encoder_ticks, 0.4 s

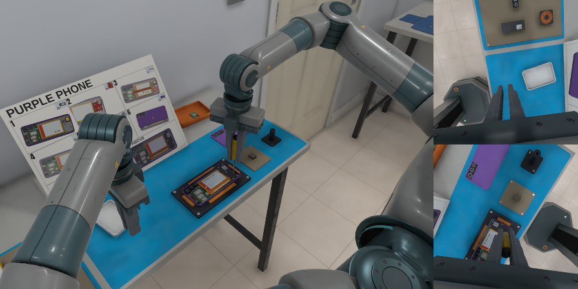R joints 107 12 -96 104 -75 84 -19, 513 39 929, 0 0 -100, -94 -33 0, 14. L joints 101 64 -87 115 -80 99 -39, 513 372 940, 0 0 -100, 100 -2 0, 13. Torso joints 580. Base. Camera 83 537 1545, 53 -53 -66, -70 -71 0
3262,2185,959,3229,1196,3007,1828,14,3201,2781,1055,3362,1136,3179,1601,13,580,0,0,2048

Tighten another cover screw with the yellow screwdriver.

3308,2178,894,3233,1230,2941,2495,0,3201,2781,1055,3360,1136,3180,1599,13,579,0,0,2048
